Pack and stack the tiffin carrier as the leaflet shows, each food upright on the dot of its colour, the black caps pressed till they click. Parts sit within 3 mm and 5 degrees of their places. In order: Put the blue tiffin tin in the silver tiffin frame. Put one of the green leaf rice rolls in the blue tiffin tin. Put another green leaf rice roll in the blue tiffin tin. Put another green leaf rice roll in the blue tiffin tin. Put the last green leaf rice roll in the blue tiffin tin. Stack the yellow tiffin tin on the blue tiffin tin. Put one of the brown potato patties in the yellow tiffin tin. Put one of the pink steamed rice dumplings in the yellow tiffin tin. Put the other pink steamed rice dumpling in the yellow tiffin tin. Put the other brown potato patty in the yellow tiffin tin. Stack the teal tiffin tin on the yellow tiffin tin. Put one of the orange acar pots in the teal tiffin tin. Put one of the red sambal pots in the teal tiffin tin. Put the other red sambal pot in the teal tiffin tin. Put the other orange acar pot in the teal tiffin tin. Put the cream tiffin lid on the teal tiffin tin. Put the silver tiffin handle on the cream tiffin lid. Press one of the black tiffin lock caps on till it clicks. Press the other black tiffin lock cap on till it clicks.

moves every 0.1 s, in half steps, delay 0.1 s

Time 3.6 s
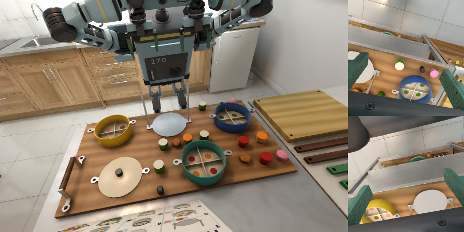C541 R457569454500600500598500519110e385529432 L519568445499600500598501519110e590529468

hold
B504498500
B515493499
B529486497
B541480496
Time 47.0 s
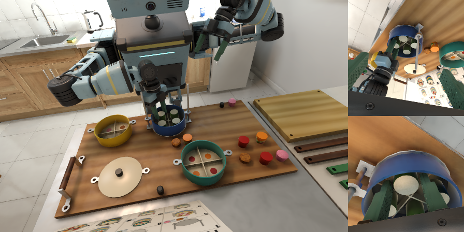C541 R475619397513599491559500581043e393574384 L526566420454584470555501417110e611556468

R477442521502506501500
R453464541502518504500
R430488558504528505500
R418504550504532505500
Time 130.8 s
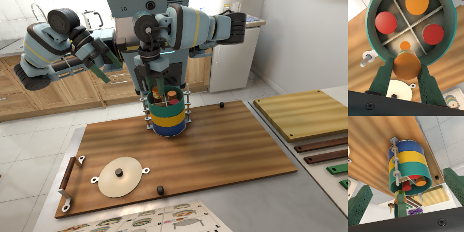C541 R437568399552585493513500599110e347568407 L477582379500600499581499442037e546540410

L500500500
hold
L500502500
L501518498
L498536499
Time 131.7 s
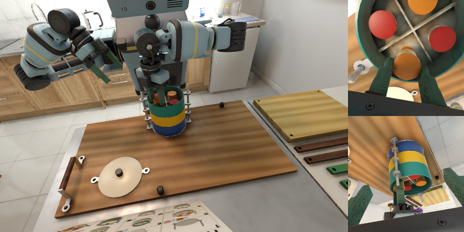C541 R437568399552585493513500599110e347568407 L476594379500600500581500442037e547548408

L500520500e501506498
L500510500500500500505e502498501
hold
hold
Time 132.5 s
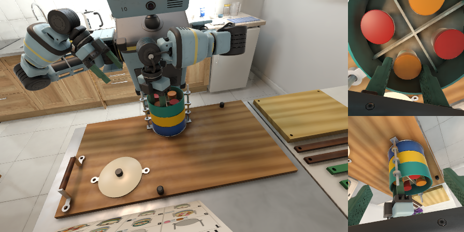C541 R437568398552585492514500599110e347569407 L476598379500600500581500442042e547547408

R506552423504520512460e532530473 L528444520494506506500
R506558412504530519460 L549450535490510508540
R507560407505536522460 L564454548485512512540
R506562409508538521465 L570460554483514515540
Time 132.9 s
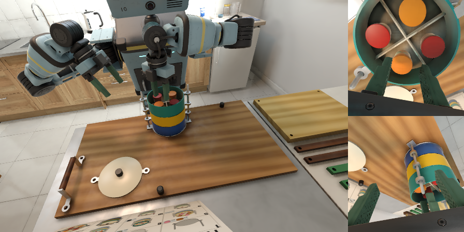C541 R438580381540591487531500595072e354574401 L484586385495600494578500438056e561543414

R506562409509538520500 L572464555482516517540e610502558
R506562409509538520500e543496470 L572466555482516517532e609506567
R505560411512538519500e543486473 L573466556482516517500e603512577
R503558409512538519500e553492469 L572468558484516518500
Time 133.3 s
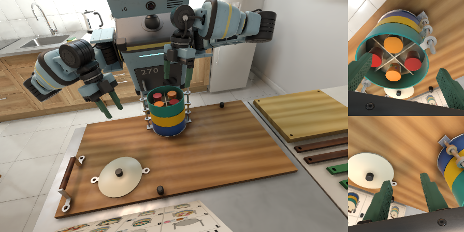C541 R439592364525596486553499585044e361575396 L497579395483597483571500430106e579544424

R505560411513538517500e557490470 L572470558485518519500
R506560412514538516500e561484470 L572470558485518519500
R506558412515536514500 L570470558485516519500
R506556416516534512500 L568472557488514519500
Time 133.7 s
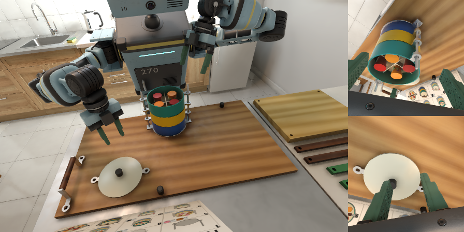C541 R441606342507600493577499564044e378572388 L515571410465589473561500421110e604552450

R506548428511526509500 L560474547490512515500
R506536442506516506500 L546480536496508510500
R503520466501508503500 L522488521500504504500
L506496506
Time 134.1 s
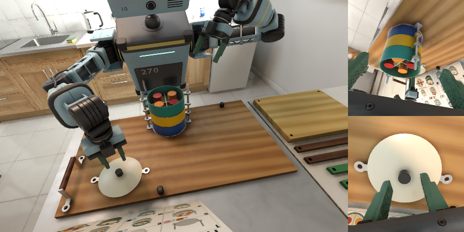C541 R442616328500600501586500550044e391573384 L526566419454584470555500416110e611557467

hold
hold
R503522499
R504546498
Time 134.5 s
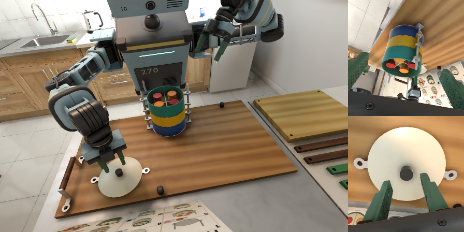C541 R442616328500600500587500550044e390574384 L526566420454584471554500416110e611557467

R502554497
R501544498 L500500500
R500526500
hold
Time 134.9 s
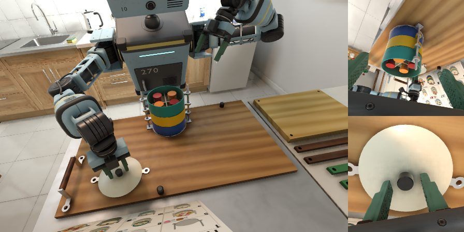C541 R442627327500600500587500550044e391578385 L527566419454584471555501416110e611557467

hold
R500500500501500498460
R500500500501500498460
R500500500500500500460
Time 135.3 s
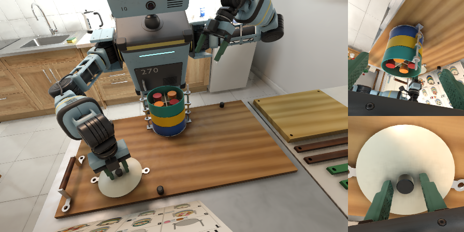C541 R442627327501600500587499550034e391578385 L527566420454584471555501416110e611557467

R500500500500500500473
hold
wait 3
R502466501
R502430501
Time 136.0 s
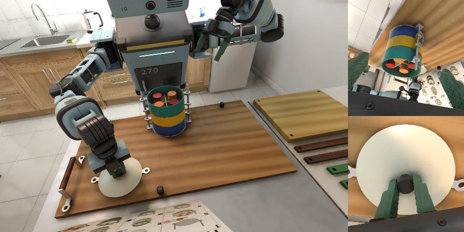C541 R442627327501600500587499550023e391578385 L527566420454584471555501416110e611557467

R502402504
R505394508
R514388516e506432502
R522392528e508422503
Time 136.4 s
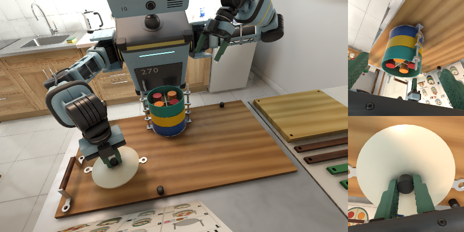C541 R443609328501600500587499550023e391569384 L527566420454584471555501416110e611557467

R534406543e505430508
R546420558e505434508
R557440571500500500500e505446510 Le501498503
R563452580e507450511
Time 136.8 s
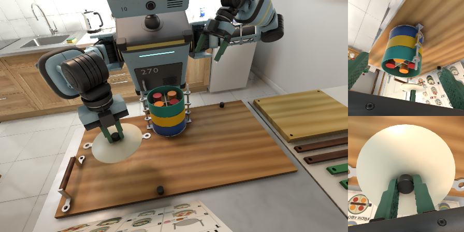C541 R452586339500600500587500550023e393551386 L527566420454584471555501416110e611557468

R562466585e511464509
R563462587e514458511
R559468590e518454513
R558468591e523458512
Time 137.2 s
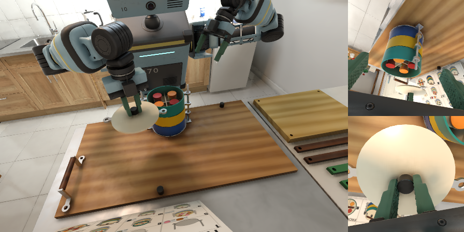C541 R465578358500600500587500550023e396541388 L527566419454584471555501416110e611557468

R557470593e526466512
R555470592
R552478590
R550488586499498497500
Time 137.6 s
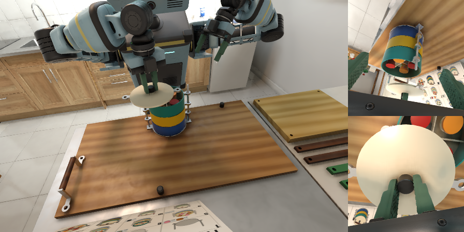C541 R475573376500600500587500550023e401536390 L527566420454584471555501416110e611557468

R538510564
R521526537
R509522515
R502508504
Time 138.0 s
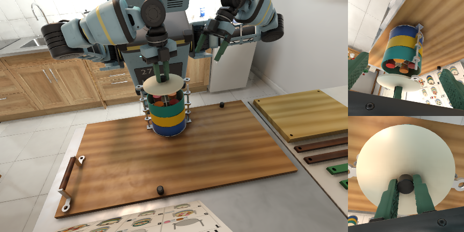C541 R484575390501600499586499551023e407535390 L527566420454584471555501416110e611557468

hold
hold
R499504497502500501500
R499508497
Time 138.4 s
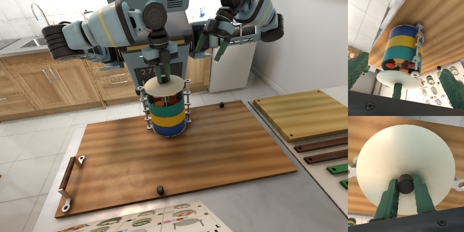C541 R484575391501600500586499551023e407535390 L527566420454584471555501416110e611557468

R501512498501500503500
R500512500
R500514500
R500516500
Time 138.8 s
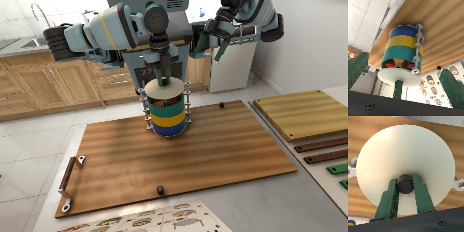C541 R484578390500600500586500551023e408536390 L527566420454584471555501416110e611557468

R500524500
R500532500e496512495
R500532500e496512495
R500524500e495508497
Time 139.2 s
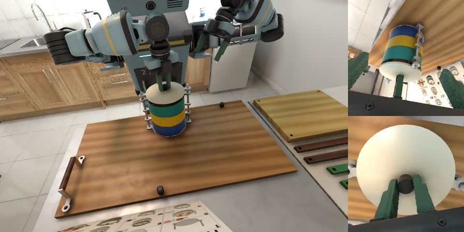C541 R484584390500600500586500551023e407538389 L527566419454584471555501416110e611557468

R500514500
hold
hold
R500500500500500500513
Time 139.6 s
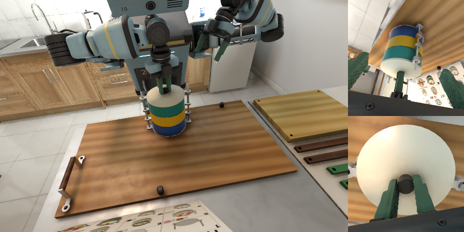C541 R484586390500600500586500551023e407540388 L527566420454584471555501416110e611557468

hold
hold
hold
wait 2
R498474499
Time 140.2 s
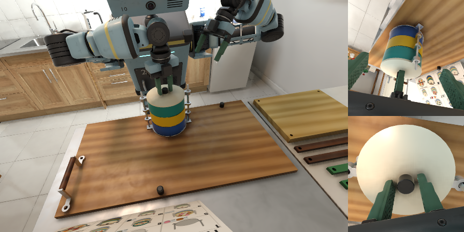C541 R484586390500600500586500551036e407540388 L527566420454584471555501416110e611557468

R495452497
R476460482500502500500
R453482466500504500506
R432504447500506500500
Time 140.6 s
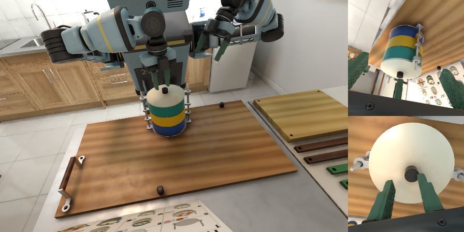C541 R479579386500600500587500549042e402538389 L527566420454584471555501416110e611557468

R421520438500508500500e431516501
R418528436500512500500
R418530439500512500500
R418534439500512500500
